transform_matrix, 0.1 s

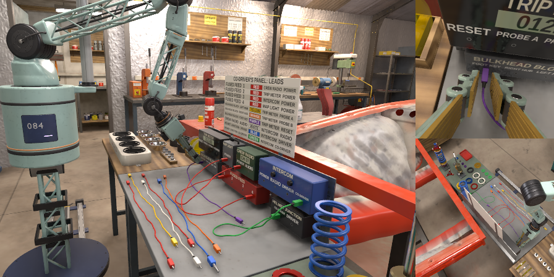R 248 657 67, 1 62 -79, 100 -1 0, 22. Camera 1513 123 483, -88 42 -23, 42 91 1
matrix: 0.013 1.000 0.007 0.248 0.788 -0.014 0.616 0.657 0.616 -0.002 -0.788 0.067; gripper: 0.022

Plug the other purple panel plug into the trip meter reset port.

matrix: 0.016 1.000 0.010 0.250 0.787 -0.019 0.616 0.632 0.616 -0.002 -0.787 0.083
